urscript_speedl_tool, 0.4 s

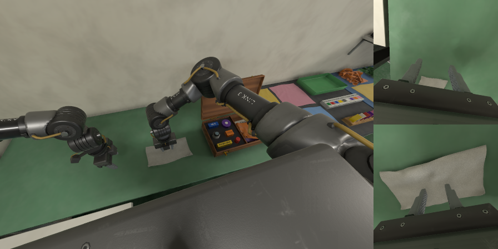R -110 663 289, 1 100 0, 96 0 28, 42. L -345 589 197, 0 100 0, -28 0 96, 62. Base. Camera 710, 0 83 56, 100 0 0

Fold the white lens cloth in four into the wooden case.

speedl(in_tool([0.000, -0.001, 0.062, 0.00, 0.00, 0.00]), a=5) # right
rq_move(157) # right
speedl(in_tool([0.000, 0.000, 0.000, 0.00, 0.00, 0.00]), a=5) # left
rq_move(112) # left
set_base([0.000, 0.000, 0.000])
